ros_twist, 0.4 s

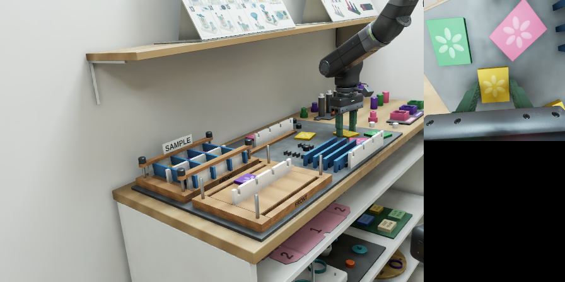R 554 -29 25, 0 0 -100, -12 99 0, 52. Base. Camera -386 845 414, 88 -36 -30, -40 -91 -9

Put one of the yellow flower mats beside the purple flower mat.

twist: {linear: {x: -0.001, y: 0.006, z: 0.024}, angular: {x: 0.00, y: 0.00, z: 0.00}}
gripper: {position: 0.048}
cmd_vel: {linear: {x: 0.000, y: 0.000}, angular: {z: 0.000}}
